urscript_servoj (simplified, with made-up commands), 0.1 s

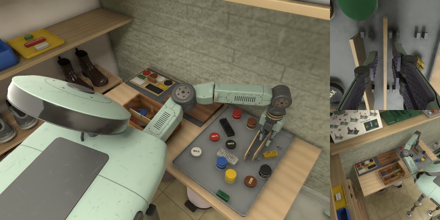R joints 10 110 95 71 70 92 -63, 645 -441 52, 0 0 -100, -30 -95 0, 22. Torso joints 593. Base. Camera -90 -350 864, 64 35 -69, 41 -91 -8
servoj([0.1695, 1.9211, 1.6511, 1.2466, 1.2144, 1.6110, -1.0990])
rq_move(208)
set_torso([0.593])
set_base([0.000, 0.000, 0.0000])

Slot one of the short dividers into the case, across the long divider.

servoj([0.1700, 1.9203, 1.6516, 1.2456, 1.2149, 1.6098, -1.0986])
rq_move(255)
